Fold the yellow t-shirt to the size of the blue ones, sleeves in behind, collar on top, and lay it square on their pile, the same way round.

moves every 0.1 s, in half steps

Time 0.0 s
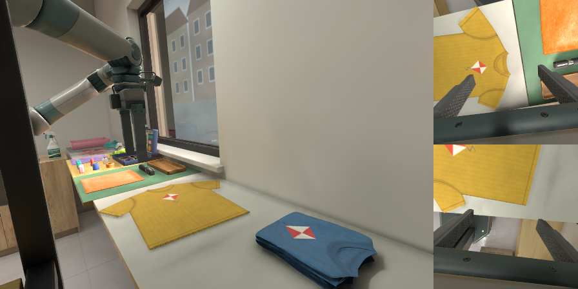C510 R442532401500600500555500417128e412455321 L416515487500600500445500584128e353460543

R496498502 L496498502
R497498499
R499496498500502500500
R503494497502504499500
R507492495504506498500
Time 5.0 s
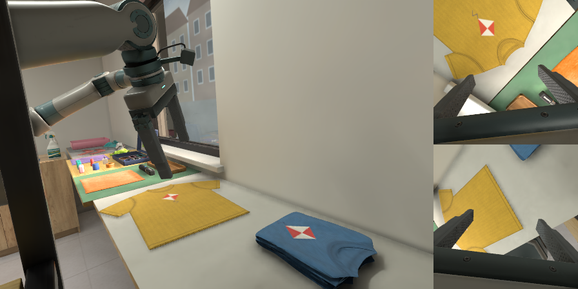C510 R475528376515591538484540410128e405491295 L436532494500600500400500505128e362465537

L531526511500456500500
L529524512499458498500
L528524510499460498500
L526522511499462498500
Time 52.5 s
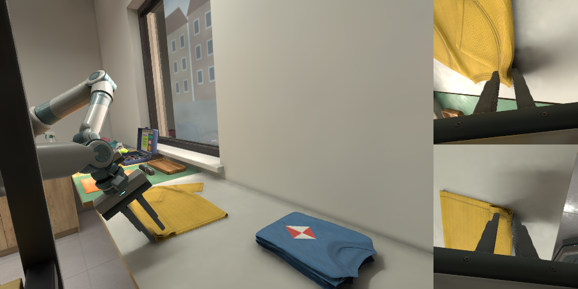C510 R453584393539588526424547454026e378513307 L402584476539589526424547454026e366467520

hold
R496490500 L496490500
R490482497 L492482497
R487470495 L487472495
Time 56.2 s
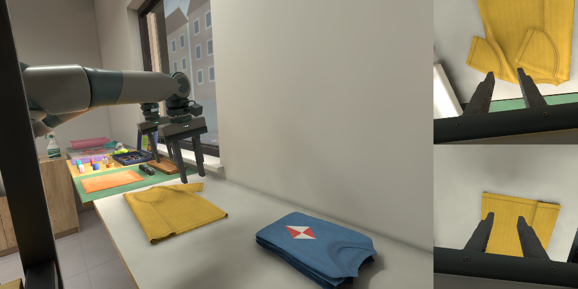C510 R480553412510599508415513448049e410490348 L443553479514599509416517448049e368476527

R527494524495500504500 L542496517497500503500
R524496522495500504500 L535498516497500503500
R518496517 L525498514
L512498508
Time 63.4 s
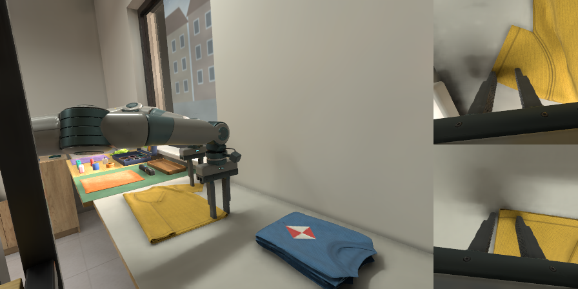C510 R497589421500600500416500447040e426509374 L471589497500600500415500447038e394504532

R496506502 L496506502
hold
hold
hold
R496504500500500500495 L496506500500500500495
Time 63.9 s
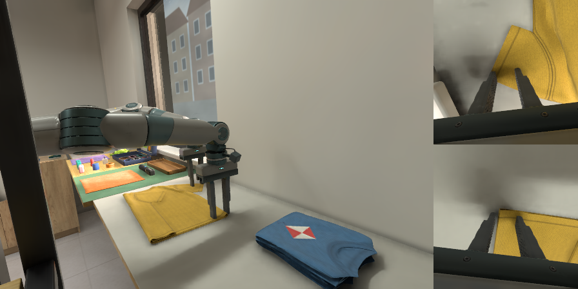C510 R497589421500600500416500446040e426510375 L471589497501600500415501447037e394504532

hold
R495504498500500500495 L493506499500500500495
R495504498 L493506499
R492504497502500499494 L492506497501500502496
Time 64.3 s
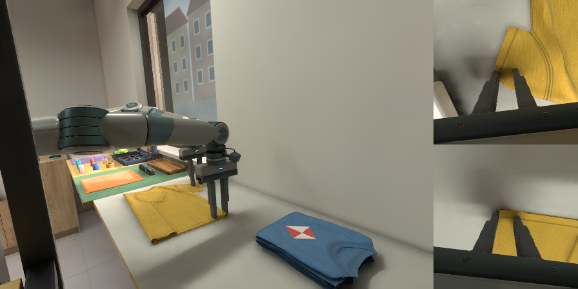C510 R496589421500600499416500446026e426510375 L471589497501600500415501447024e394504533

R492504497
R492504497502500499496 L492506497500500500496
R492504497 L490504496
R492504497500500500495 L490504497500500500495
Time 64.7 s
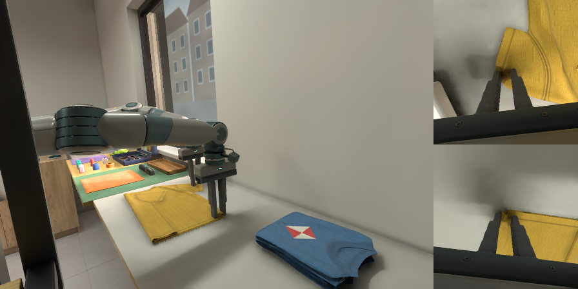C510 R495589421500600500416500446017e425509373 L470589496501600500415501447016e394504533

R490504496 L490506497
R491504495500500500496 L492506497501500502496
R491504495 L491504495
R492504497500500500497 L491504495498500501497
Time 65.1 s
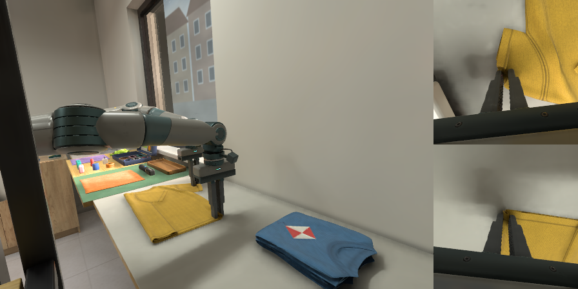C510 R495589420500600500416500446009e425509371 L469589496500600500416501446008e394503533

R490504497 L490506496
R490504497500500500495 L490506497498500501495
R490504496 L490504497
L492504497
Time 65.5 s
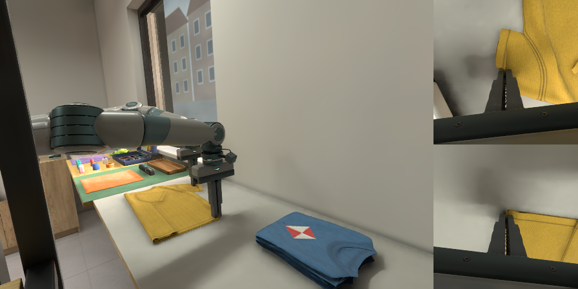C510 R494589420501600500416501446003e425509370 L469589496501600500416500446003e394503534

R494506496
L495506498
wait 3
R495502498 L495496498502500499500
R495498498502500499500 L493488499504502498500
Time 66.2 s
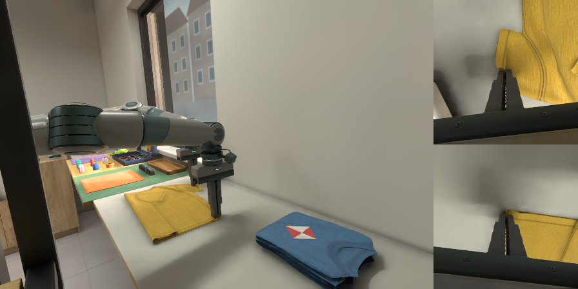C510 R494589419501600500416501446003e425509369 L468589495501600500416500446003e394503534

R495494498503500497500 L493478499505502496500
R495490498505502496500 L492470497
R493486499504502494500 L490466497504500494500
R493482499504500494500 L488464496504500494500
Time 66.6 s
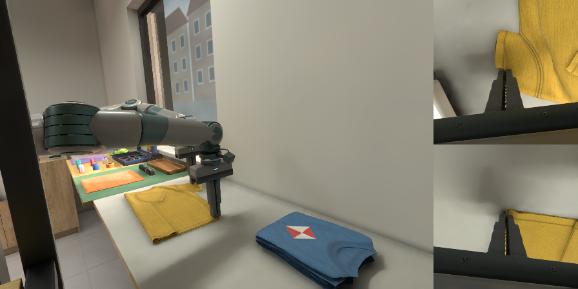C510 R493588419503600502415503447003e424507365 L467585495503600502415503447003e393499535

R493482499504500494500 L488464496504500494500
R493482499504500494500 L487464495504500494500
R493482499506500493500 L486462493506500493500
R492480497505500491500 L483458490505500491500
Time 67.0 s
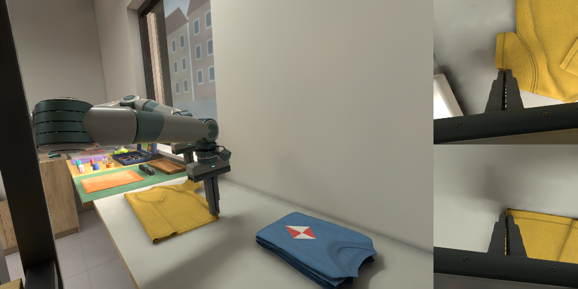C510 R492585419506600504416508447003e423506361 L466579494506600505415508447003e391494537

R491478495507500491500 L480456489507500491500
R489478494506500489500 L475452486506500489500
R486476493508500488500 L472452484508500488500
R484476492508500488500 L468452481508500488500
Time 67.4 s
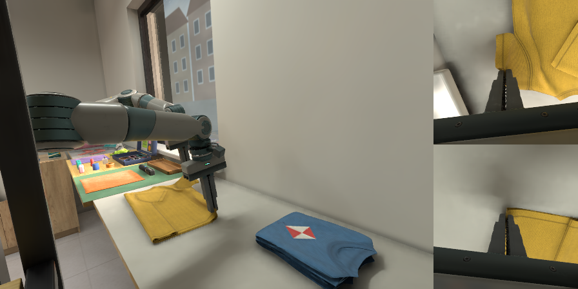C510 R491582418511599507416514447003e421503354 L463573492512599508416514448003e389487538

R483478490508500488500 L463456478508500488500
R481480491510500487500 L460458477508500488500
R481482491510500487500 L460462475508500488500
R481484491510500487500 L457466474508500488500e487454488
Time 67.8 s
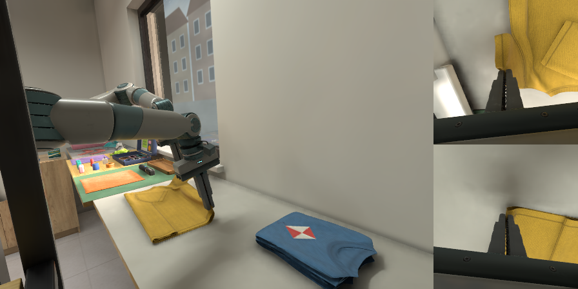C510 R489579416519597512417522448003e418502345 L457566488519597513417523449003e386478539

R480486489510500487500 L451470470508500488500
R478488488510500487500 L448472469508500488500
R478488488510500487500 L445476466510500487500
R476488488510500487500 L445478466510500487500
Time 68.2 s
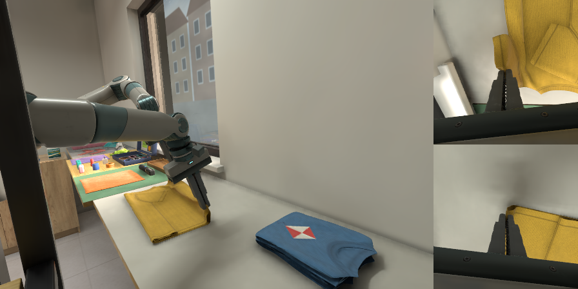C510 R486577414527595518420532450003e414502336 L449561483527595518420532450003e383470536

R478490488509500485500 L445484466509500485500
R478492489509500485500 L445490466507500486500
R478496489508500488500 L445498466508500488500
R478500489506500489500 L446506468507500491500
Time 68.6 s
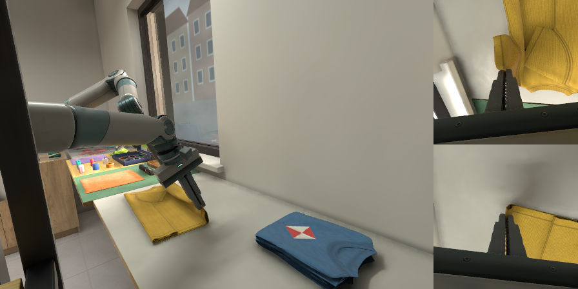C510 R482576412534591523423541452003e410502328 L440559477535591523423541452003e381464532

R478504488507500491500 L448516469507500491500
R478506489506500489500 L448522469507500491500e507490454
R480506489506500489500e482510471 L451526470506500489500
R482506492507500491500e483508475 L454530471507500491500
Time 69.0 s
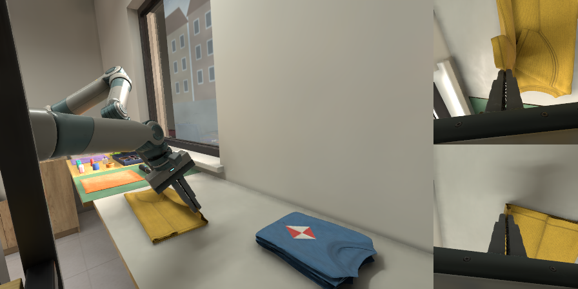C510 R479577410540588526425547453003e406504322 L432562472540588527425548454003e382462525

R487506495507500491500 L458532476507500491500
R490508497507498491500 L463534478505500491500
R493510499505500491500 L466534481503500492500
R494512500504500494500 L469536482504500494500
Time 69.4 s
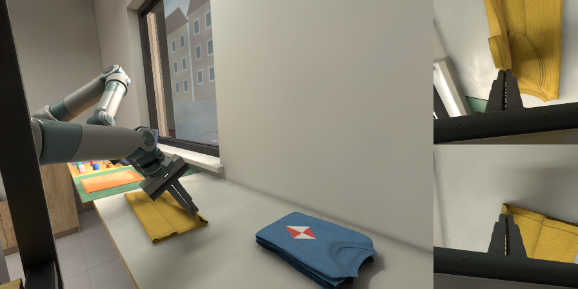C510 R478579409544585529428553455003e403506318 L426568468544585529428553455003e384463517

R496514502504500494500 L472538484504500494500
R498514501 L475540486
R498514501502500495500 L480540489502500495500
R496512502503500497500 L486536493
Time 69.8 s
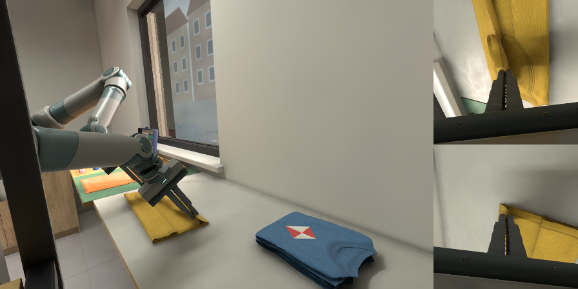C510 R477581409546583531429556456003e403508317 L422575465546583531429556456003e387467511

R497512503 L490534497
R499510503501500497500 L494530500e512522482
R502510504 L497528503
R504508505 L499524503
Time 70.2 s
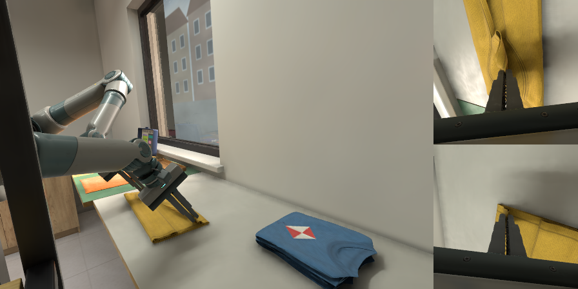C510 R478584409547582531430557457003e403509317 L421580465547582531430557457003e389470508

R505508507 L498522501
R505508507 L498520501
hold
L499506503501500497500
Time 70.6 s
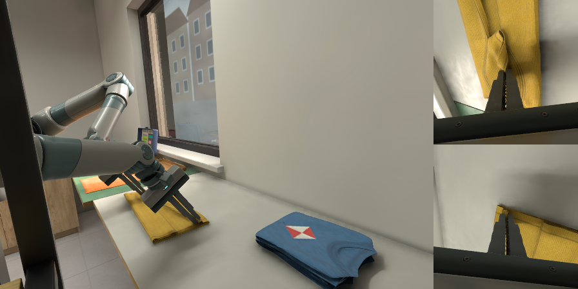C510 R479585409547582531430557457003e403510318 L421584464547582531430557457003e390473508

hold
hold
L498498501500500500500
hold
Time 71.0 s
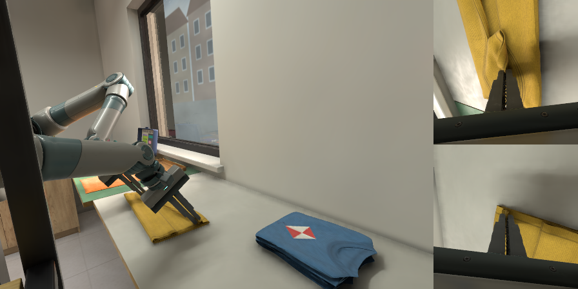C510 R479585410548582531430557457003e403510318 L421584465548582532430557457003e391473507

hold
hold
R502494504500500500513 L500494504500500500513
R505492507500500500527 L505492507500500500527
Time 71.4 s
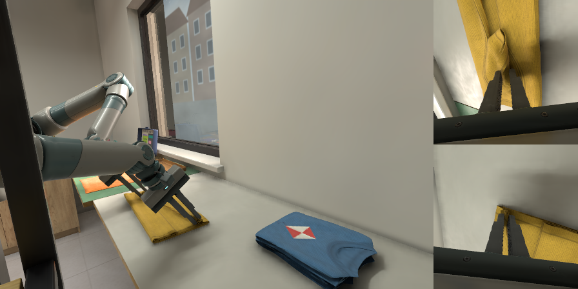C510 R479585410547582531430557457024e404510318 L421584465548582532430557457029e391473507

R507488508 L507490508
R507492508 L508490510
L505492507
R502492504 L501494502
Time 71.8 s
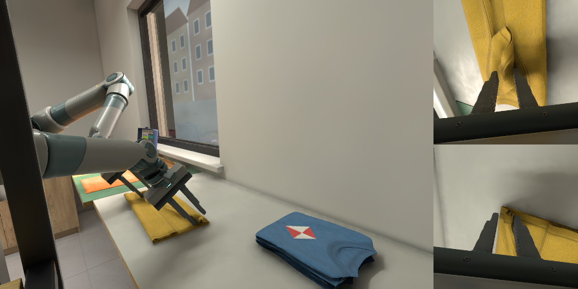C510 R481584411547582531430557457030e404510319 L423583466547582532430557457030e390472509

R490490497 L491492495
R482486492 L483488490
R473480487 L474482485
R472474484 L470474484
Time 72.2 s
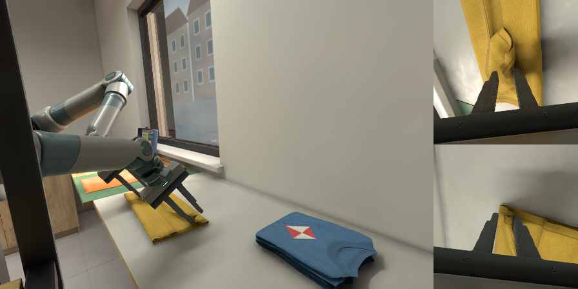C510 R478582409548582531430557457030e403509317 L420581464548582532430557457030e390471508

R471462482 L470464484
R472452484 L472452485
R478442488e482472483 L478442488e479458496
R484438492 L484436492e475456502
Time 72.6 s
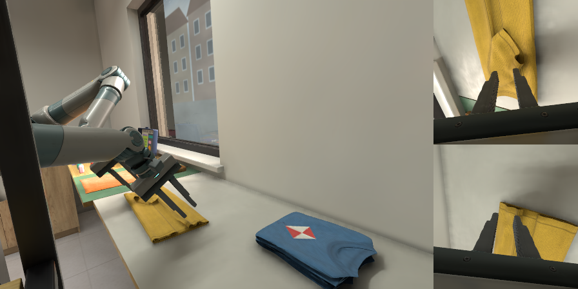C510 R474575406548582531430557457030e399507313 L416573461548582532430557457030e387466506

R491438499 L493440499e477460507
R496446502 L496448502
R499464503 L500466504
hold
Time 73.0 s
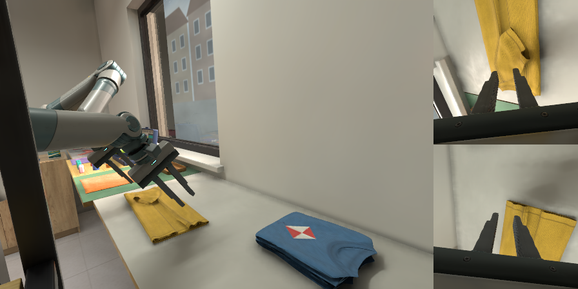C510 R474567406548582531430557457030e398502313 L416566461548582532430557457030e384460508

hold
L498496501
hold
hold
R496496500498496501500 L504496500498496501500
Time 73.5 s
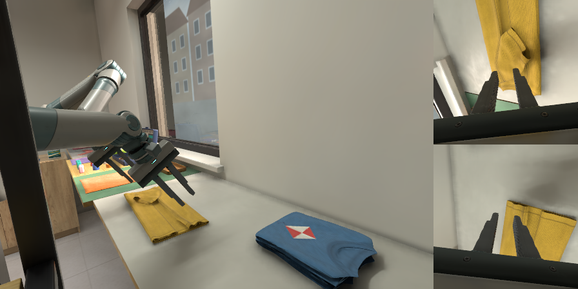C510 R474566406547582531430557457030e398502313 L416565461548582532430557457030e383459508

R493494499494490500500 L513496499494492502500
R490494497492486501500 L521494498492486506500
R488492496490482502503 L527494498490482506503
R485492495488480503500 L531492496488480507500
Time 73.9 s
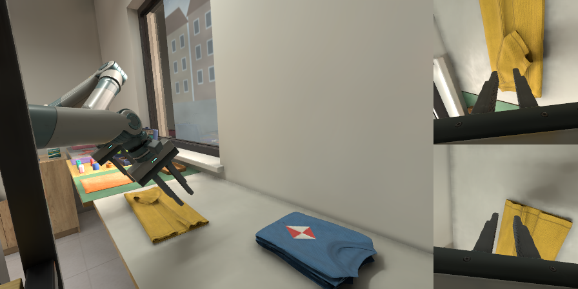C510 R473566406545583531432555451030e398501313 L419565461544584532431554452030e384460510

R484490493486476503500 L534492494486478508500
R484490492484474504500 L540490492484476509500
R481490491482472503500 L544490491482474509500
R478490489482470503500 L546488492480472510500
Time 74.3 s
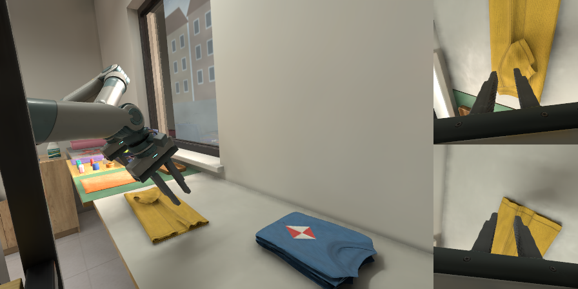C510 R470565404538587530440549436033e398500313 L426563459535589530437545437033e385464513

R478488489480468504503 L548488491480470510503
R478486489481466506500 L550488490480468510500
R478486489479466507500 L551488488479468511500
R478488488479466507500 L553488487479468511500
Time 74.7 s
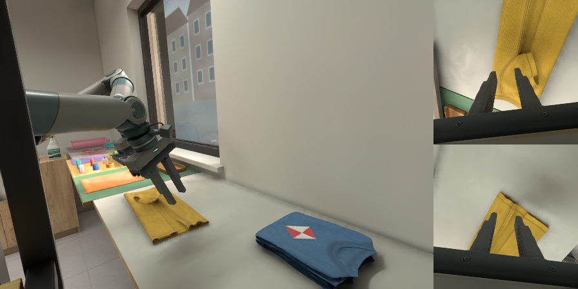C510 R467563402531591527452539421036e398497314 L435562457523594525447534422036e388468515

R478488488478466505500e509480516 L556486488479468511503
R479488487480466504500 L554488489479468511500
R479486487480466504503 L551486488480468510500
R479488487481468506500 L549488488480470510500
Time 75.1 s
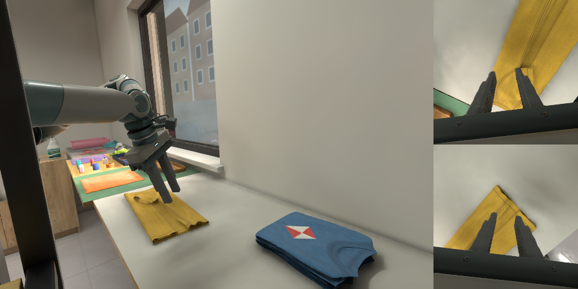C510 R464562400524595521468528409039e399494316 L444560455512598516461520410039e391474514

R479488487480468504500 L549486488482470509500
R482488488483470505500 L546488490482472509500
R483490490484472504500 L541488490483474507503
R483490490486476503500 L537490489485478506500
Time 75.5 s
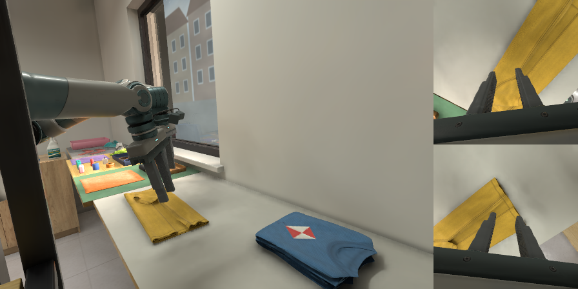C510 R462560398518597515484518403039e400493318 L452558453504600508475509403042e393480511

R484492492486478503503 L533490491487480505500
R486492493488482503500 L527490493489482505500
R489492494490486502500 L524492495491486504500
R492494497494490500500 L514494498494490502500
